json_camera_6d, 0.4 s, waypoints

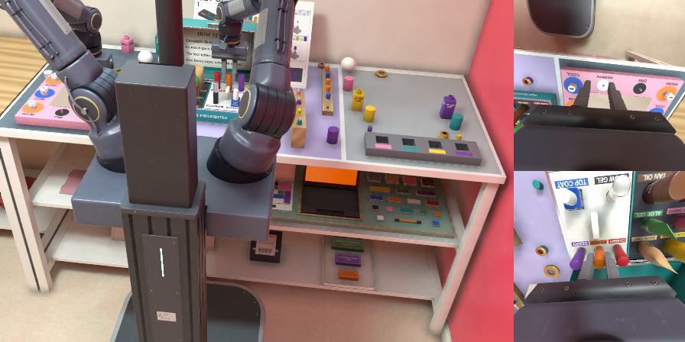R -91 -311 1844, -5 79 61, -99 -10 5, 20. L -467 -228 1622, -4 79 61, -100 -8 4, 32. Base. Camera 1749, 5 -79 -61
{"right": {"position": [-0.091, -0.311, 1.844], "rotation": [-0.096, 0.602, -0.793, -0.994, -0.096, 0.047], "gripper": 0.020}, "left": {"position": [-0.467, -0.228, 1.622], "rotation": [-0.082, 0.602, -0.794, -0.996, -0.083, 0.039], "gripper": 0.032}, "base": [0.000, 0.000, 0.000]}

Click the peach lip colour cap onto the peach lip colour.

{"right": {"position": [-0.091, -0.300, 1.851], "rotation": [-0.104, 0.605, -0.790, -0.994, -0.095, 0.057], "gripper": 0.000}, "left": {"position": [-0.467, -0.228, 1.622], "rotation": [-0.083, 0.609, -0.789, -0.996, -0.085, 0.039], "gripper": 0.032}, "base": [0.000, 0.000, 0.000]}
